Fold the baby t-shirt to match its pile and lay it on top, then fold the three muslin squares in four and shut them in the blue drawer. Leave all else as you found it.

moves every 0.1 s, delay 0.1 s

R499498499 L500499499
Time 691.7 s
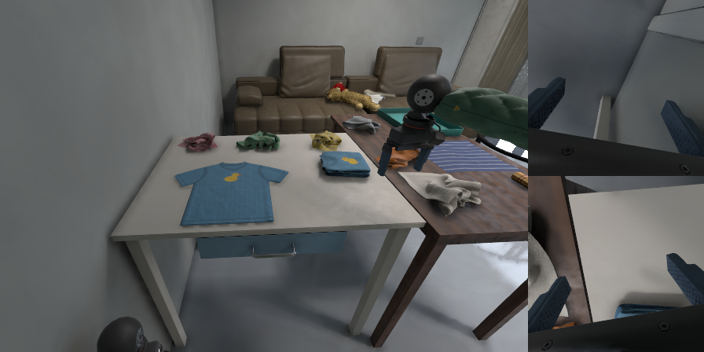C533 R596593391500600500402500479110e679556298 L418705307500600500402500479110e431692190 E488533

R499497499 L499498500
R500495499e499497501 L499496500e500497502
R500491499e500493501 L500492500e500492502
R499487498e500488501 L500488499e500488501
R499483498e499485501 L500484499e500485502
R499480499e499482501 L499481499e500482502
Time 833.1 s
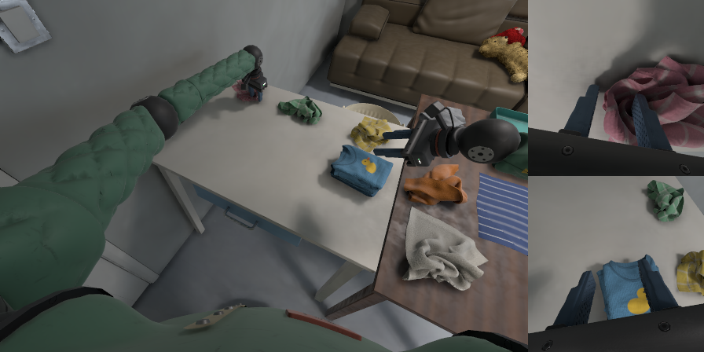C554 R578618360445561557556477579049e692566236 L489670487505598520422491562039e427599364 E506553

hold
hold
hold
L499498498500500500490
hold
hold
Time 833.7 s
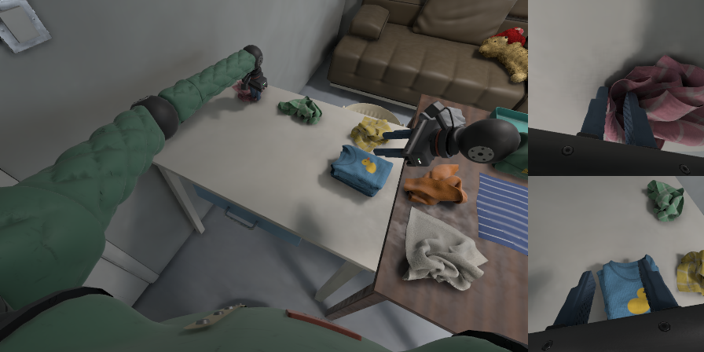C554 R578618360445561557556477579049e692566236 L489670487505598520422491562018e427599364 E506553

L499498499
L499498499500500499491
hold
hold
hold
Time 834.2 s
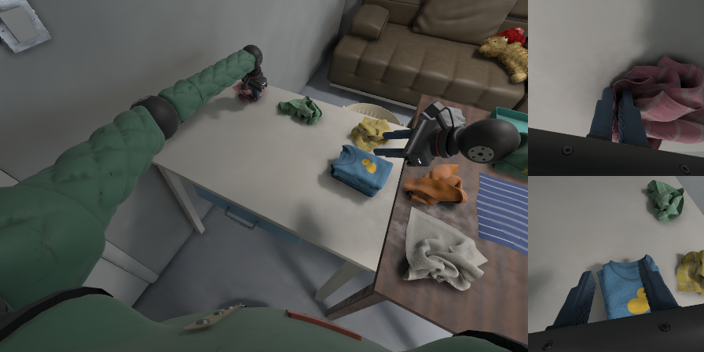C554 R578618360445561557556477579049e692566236 L489670487506598520422492562008e427599364 E506553

L499498498500500500495
hold
hold
hold
hold
L499498499501500500490
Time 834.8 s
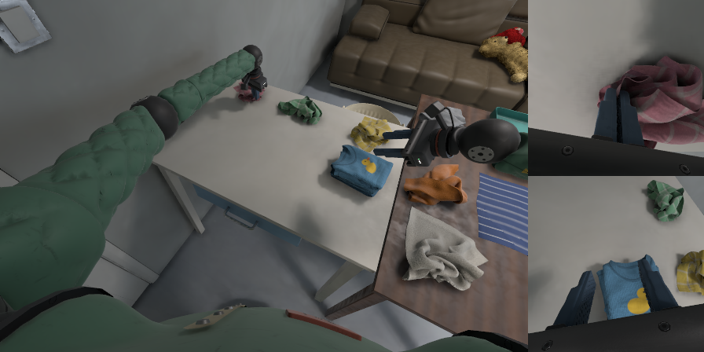C554 R578618360445561557556477579049e692566236 L489670487505598520422492562002e427599364 E506553

hold
L499499499500500500500
hold
L499498498
hold
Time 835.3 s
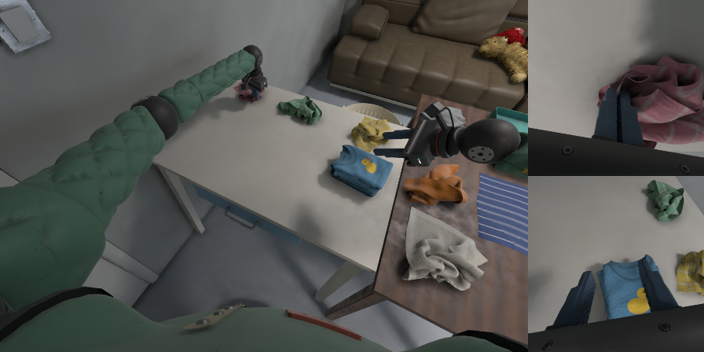C554 R578618360445561557556477579049e692566236 L489670487505598521422491562002e427599364 E506553

hold
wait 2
L500498499e518502501
Le521509498
Le524514496
Le525514495
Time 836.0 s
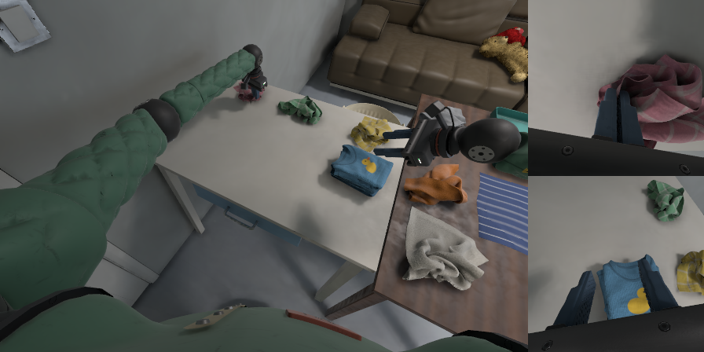C554 R578617360445561557556477579049e692565236 L489669487505598520422492562002e429603363 E506553

Le526513495
Le526511496
Le526510496
Le527508497
Le527506497
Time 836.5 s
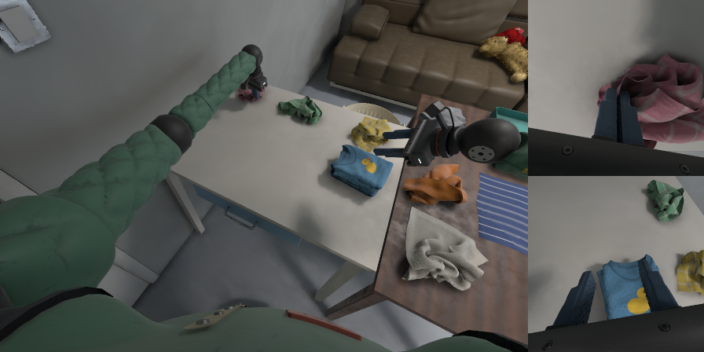C554 R578617360445561557556477579049e692565236 L489669487506598520422492562002e434610360 E506553

Le527504497
Le527503497
Le526501498
hold
hold
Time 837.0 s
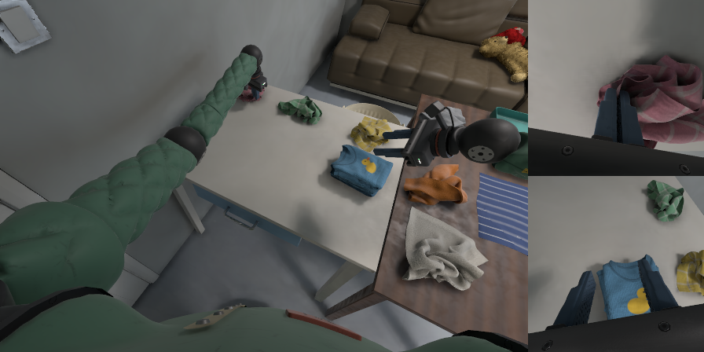C554 R578618360445561557556477579049e692566236 L489670487506598520422492562002e442617356 E506553

hold
L498498499
hold
R499499499 L499496499
Re499500506 L499494499e510487504
Re499497506 L499491499e510483504
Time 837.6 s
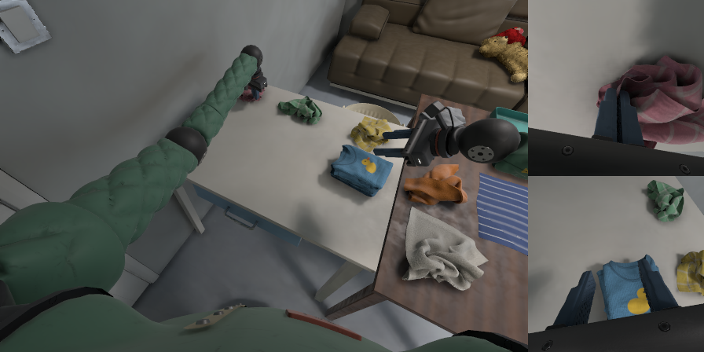C554 R578618360445561557556477579049e692566236 L489670487505598520422491562002e443618356 E506553

Re499496506 L499489498e509480504
Re498496506 L499486498e509479505
Re498494507 L499484498e509476505
R498500499e498493507 L499482499e509474505
Re498492508 L499480499e509472505
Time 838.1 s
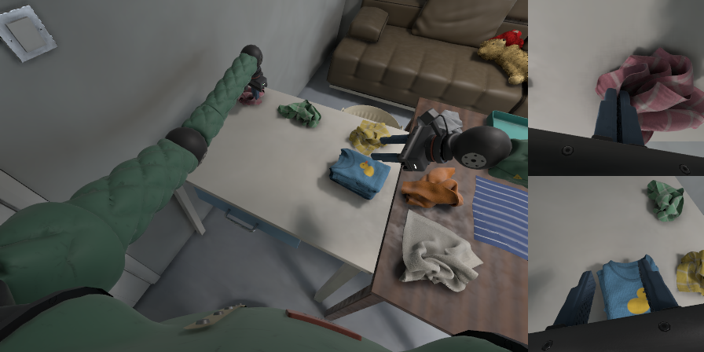C554 R578624360445561557556477579049e692567237 L489670487505598520422491562002e443617356 E506553

Re498491508 L499479499e509471505
Re498491507 L499478498e509470505
Re498491507 L499477498e509469505
Re497490508 L499476498e510468505
Re497489508 L499475499e510467505
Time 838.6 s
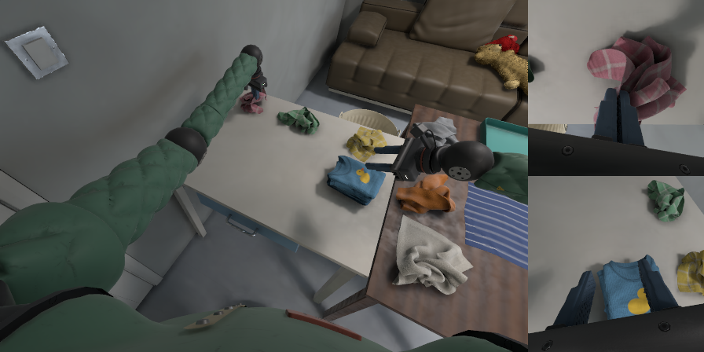C554 R578634360444561557556478580049e691571238 L489669487505598520422491562002e443618355 E506553

Re497490508 L499476499e510468505
Re497491508 L499476499e510468505
Re497491508 L499477498e510468505
Re497490508 L499478498e510468505
R499498499e497490508 L499478499e510468505
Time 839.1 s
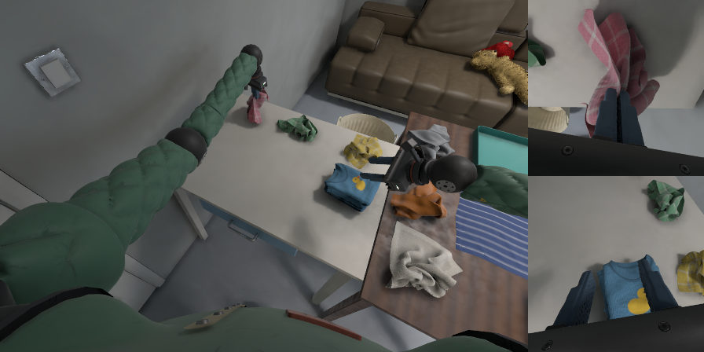C554 R578645360444561557556477580049e690575240 L489669487505598520422491562002e443618355 E506553

Re497492508 L499480499e510470506
Re497495507 L499482498e510473505
Re497496507 L498485498e510476505
R498498498e497496506 L499487499e510477505
Re498498506 L499489499e510480506
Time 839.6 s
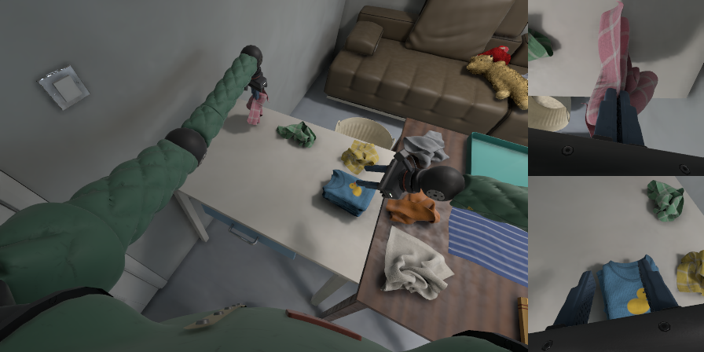C554 R578655360445561557556477580049e689580241 L489670487505598521422491562002e443618355 E506553

L499491498e510483506
R499498499 L499494498e510485505
hold
hold
hold
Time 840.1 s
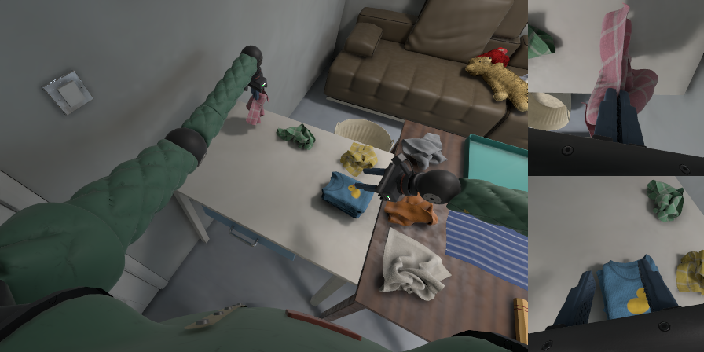C554 R578658360445561557556477579049e689581241 L489670487505598520422491562002e443618355 E506553

hold
hold
hold
L499496497
L499493495501500499500
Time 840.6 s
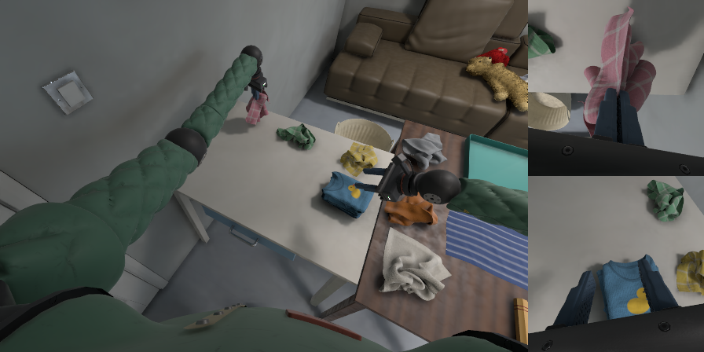C554 R578658360445561557556477579049e689581241 L489670486505598520422491562002e442618355 E506553

L500490492502500498500
L501487489502500498500
L503484486503501498500
L504480484504501497500
L504480482504500496500
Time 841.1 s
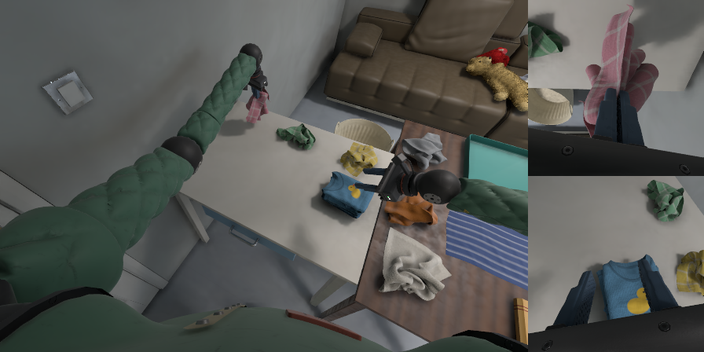C554 R578658360445561557556477580049e689581241 L490665483508597524422491562002e438624352 E506553

L504477481504500496500
L505476479504500496500
L505476478504500496500
L506475478505501496500
L505476477505501496500
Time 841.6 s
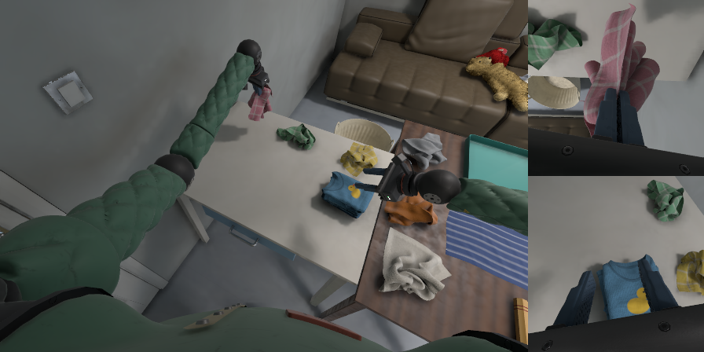C554 R578658360445561557556477579049e689581241 L493653473514594532421491561002e432634344 E506553

L505476477504500496500
L505478477504500496500
L506480478504500496500
L505483479504501496500
L504483479504501496500
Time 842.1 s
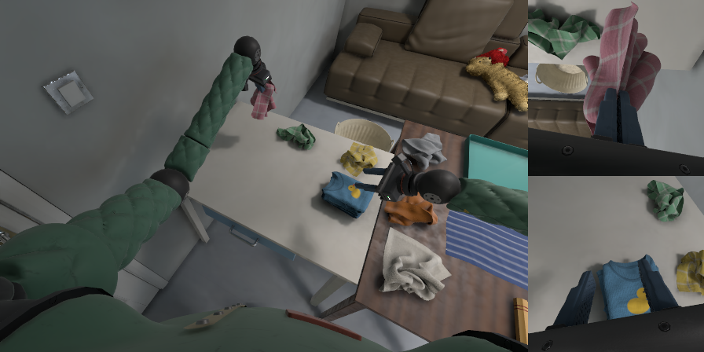C554 R578658360445561557556477579049e689581242 L497642461521590539421492561002e428642338 E506553

L504485478503500497500
L505485477503500497500
L506485475504500496500
L506484473504500496500
L506484471504501496500
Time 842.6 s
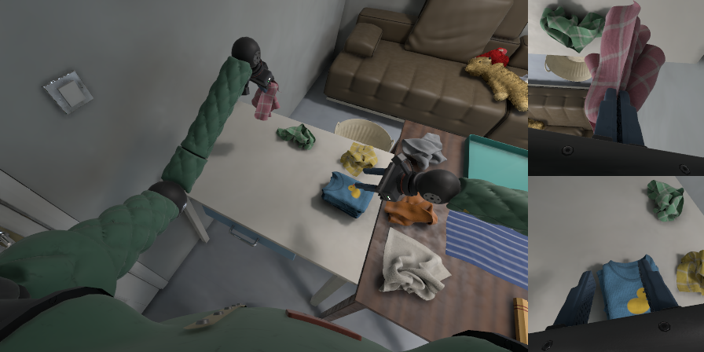C554 R578658360445561557556477579049e689581242 L500634448527585546421493561002e425650330 E506553

L506484470504501496500
L506485470504501496500
L507485471504500496500
L506486471503500496500
L506486472503501496500
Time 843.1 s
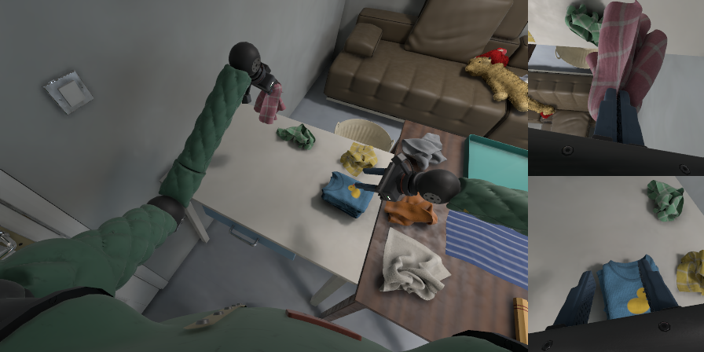C554 R578658360445561557556477579049e689581242 L504626433533579552421494561002e424657322 E506553

L506487472503501496500
L505488474503500497500
L504489476503500497500
L504490477503500497500
L504490479503501497500
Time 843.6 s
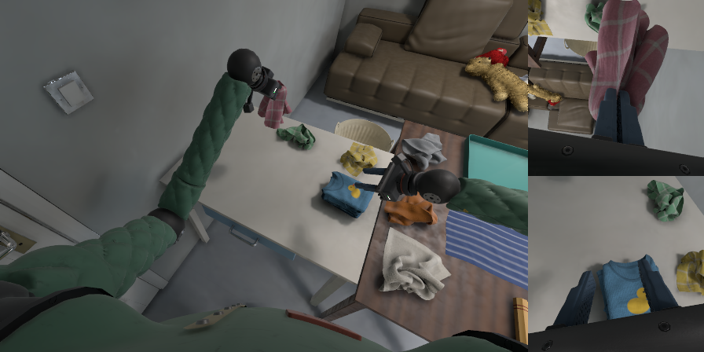C554 R578658360445561557556477579049e689581242 L507621421538574555421495561002e423661317 E506553

L503492483
L502494487501500498500
L501495490
L500496493501500499500
hold
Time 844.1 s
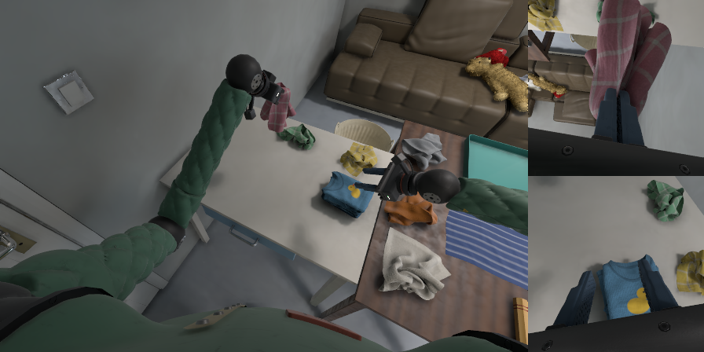C554 R578658361445561557556477579049e689581242 L509617413541571558421496561002e424664313 E506553

hold
hold
hold
hold
hold
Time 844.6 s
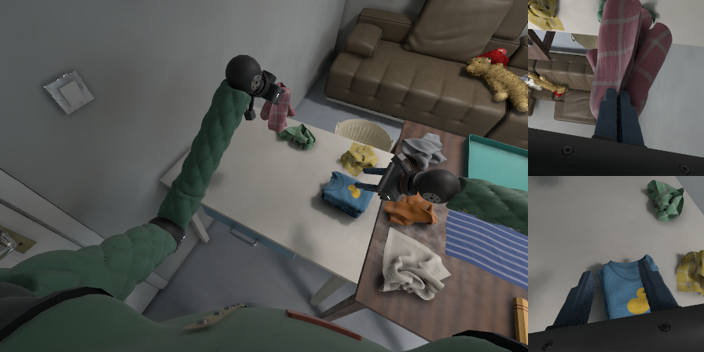C554 R578658361445561557556477579049e689581242 L509617412541570558421496561002e423664313 E506553

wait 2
R497498499
R496497500501500501500
R494496502501500503500
R492496504501500504500
R490495505502500505500
R489494506503500507500 L499499499
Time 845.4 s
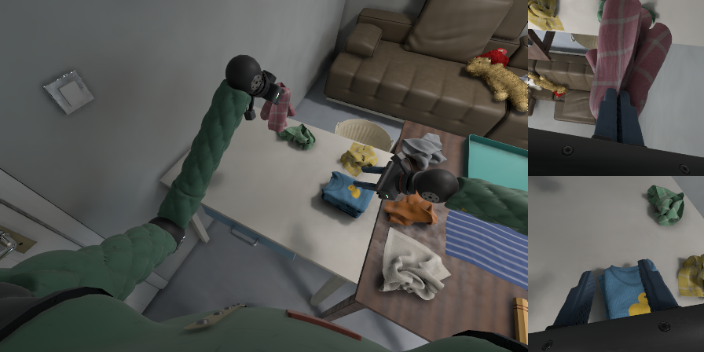C554 R576657362442558557557479579049e688583244 L509617412541571558421496561002e423664313 E506553

R487493507503501508500
R486493508503501508500
R484492508503500509500
R483491509503500510500
R482491509503500510500
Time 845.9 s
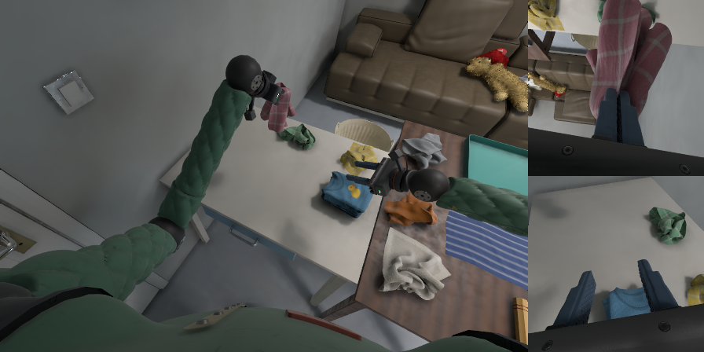C554 R570654366435547560560483578049e687587246 L509617412541571558421496561002e424664313 E506553

R482491509503500510500
R482491510504500510500
R482491509503500510500
R482491509503500510500
R483491509503500510500
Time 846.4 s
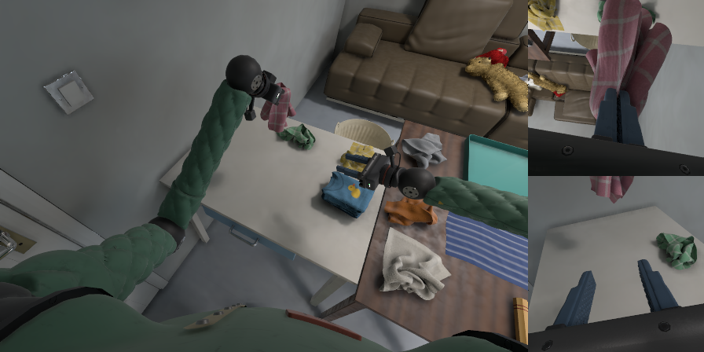C554 R562650372428530562562490577049e684590253 L509617412541571558421496561002e424664312 E506553

R483492509503500509500
R484491509503500509500
R486493507503499508500
R487492506503499507500
R489494505502500505500
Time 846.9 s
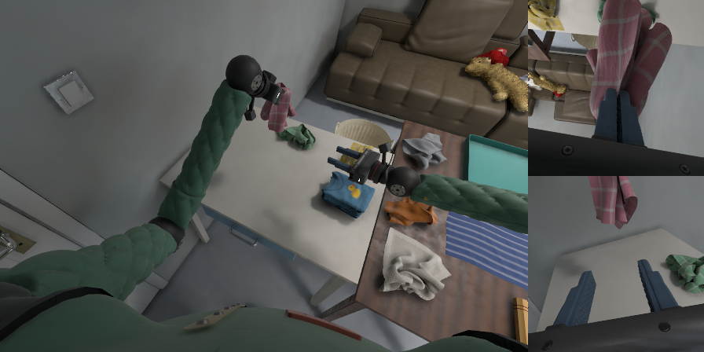C554 R555647378424514563563497577049e682591263 L509617412541571558421496561002e424664312 E506553

R492496504501500505500
R494496502
R495496501501500502500
hold
hold
